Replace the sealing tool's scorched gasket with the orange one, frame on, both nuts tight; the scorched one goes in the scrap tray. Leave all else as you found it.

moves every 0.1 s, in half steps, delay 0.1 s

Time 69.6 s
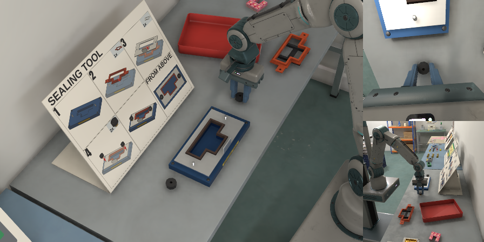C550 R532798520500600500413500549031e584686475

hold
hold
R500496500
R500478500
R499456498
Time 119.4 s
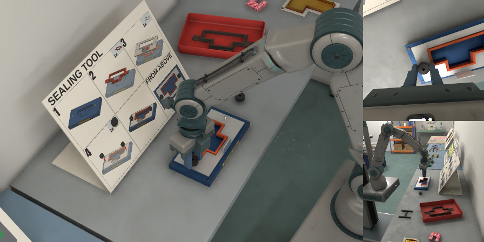C550 R499792460500600500582500557027e568682448

R501502502502622499500
R501502502502624499500
R501502502502624499500
R501502502502622499500
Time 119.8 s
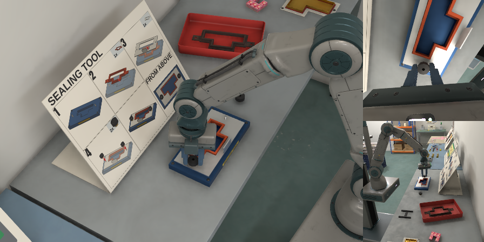C550 R499792460499600500598501482027e568681444

R501502502500622497500
R503502500500624497500
R503502500502606499515
R503502500502524499510
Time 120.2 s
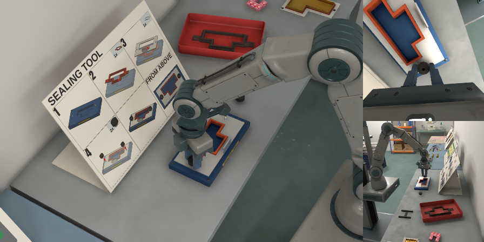C550 R499792460499600500541500409028e566681439

R503502500499434498500
R500500503499386498500
R498500501498376501500
R499500498498376501500
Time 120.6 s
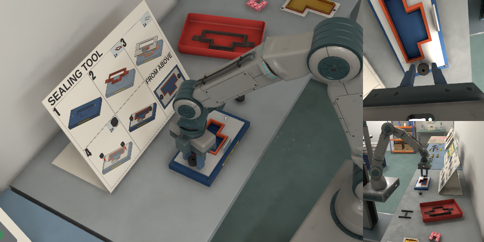C550 R499792460500600500588500452037e567682442

R500500500498378501500
R500500500500378500500
R500500500498376501500
R500500500498376501500
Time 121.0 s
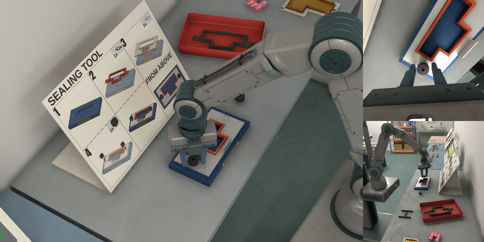C550 R499792460500600500592500539037e568682446

R500500500498378501500
R500500500500378500500
R500500500500378500500e505502526
R500498500498376501500
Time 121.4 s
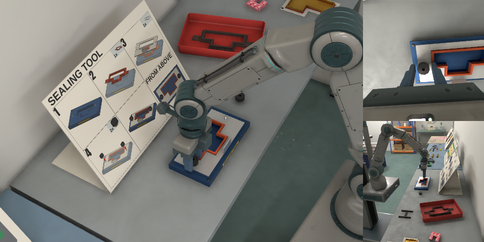C550 R499793460500600500527500596037e569682451

R501498502498376501500
R500500500498378501500
R500500500500378500500
R500500500501378502500
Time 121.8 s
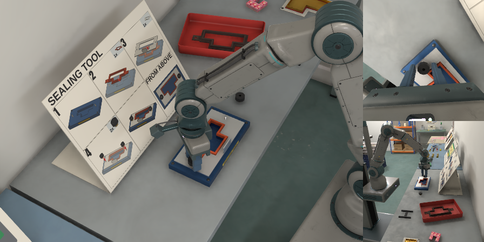C550 R499792460500600500442500581037e570683456

R500500500500378503500
R500500500498378501500
R501498502500376500500
R500498500498376501500
